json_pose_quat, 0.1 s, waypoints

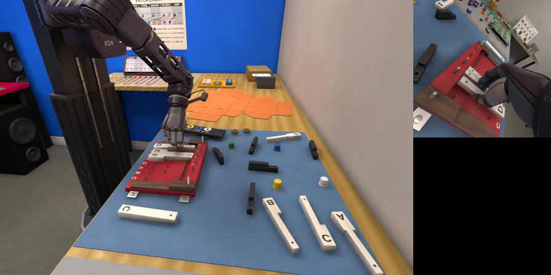R 484 -183 42, -1 0 -100, 25 -97 0, 10, tips 13 28 104, 20 51 105, 6 51 105, -9 36 47, -18 35 42. Base. Camera 802 -698 374, -36 81 -46, 92 39 -2
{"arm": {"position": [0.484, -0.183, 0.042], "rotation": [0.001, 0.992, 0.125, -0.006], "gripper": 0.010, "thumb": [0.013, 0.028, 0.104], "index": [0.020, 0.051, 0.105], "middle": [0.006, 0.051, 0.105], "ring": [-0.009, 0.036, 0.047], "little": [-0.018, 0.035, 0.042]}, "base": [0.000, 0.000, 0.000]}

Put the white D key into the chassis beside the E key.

{"arm": {"position": [0.483, -0.183, 0.036], "rotation": [0.002, 0.993, 0.121, -0.005], "gripper": 0.000, "thumb": [0.014, 0.043, 0.099], "index": [0.019, 0.044, 0.103], "middle": [0.005, 0.045, 0.103], "little": [-0.018, 0.033, 0.044]}}
